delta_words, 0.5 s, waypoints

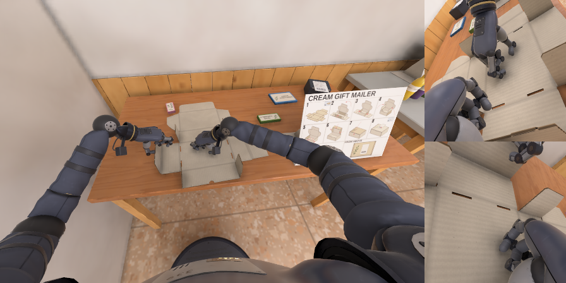R -40 591 418, 0 100 1, -94 -1 33, 29, tips 14 17 107, 16 78 107, 6 43 75, -10 40 66, -21 39 59. L -218 526 385, 9 100 5, -89 10 -44, 29, tips 19 -17 106, 16 -78 108, 6 -43 75, -10 -40 66, -21 -39 59. Base. Head -7 51. Camera 1370, 0 77 63, 100 0 0

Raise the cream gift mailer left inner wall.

R right 2 down 17 tipaway 0 open 4t501497502i499504503m500500500r500499500l501500500 L right 2 down 5 away 3 cw 2 open 2t497504500i500501500r500501500l501500500 B500500500
